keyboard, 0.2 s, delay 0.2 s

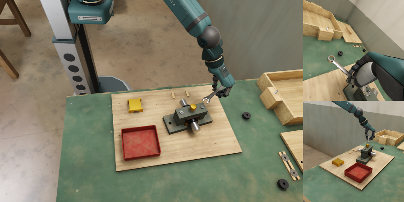R 313 597 480, 4 100 8, 67 3 -74, 8, tips 14 33 125, 20 56 125, 3 55 125. Base. Camera 725, 5 82 57, 100 -7 0

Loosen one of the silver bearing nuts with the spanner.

> a2 f4 s3 x8
